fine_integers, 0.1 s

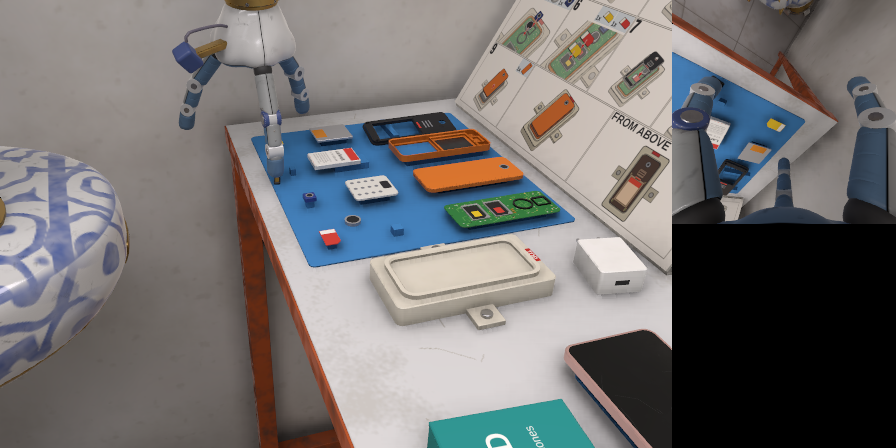R 393 165 32, -1 13 -99, 0 99 13, 142, tips 0 -81 147, 71 41 147, -71 41 147. Camera 228 -538 337, 30 80 -52, 93 -36 -1
39345,16486,3221,35,-31247,-2074,14210,0,-8131,14669,7074,4082,14672,-7076,4083,14671

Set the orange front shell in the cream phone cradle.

39360,16499,4492,32,-31248,-2090,14210,0,-8180,14669,7068,4078,14675,-7068,4079,14675
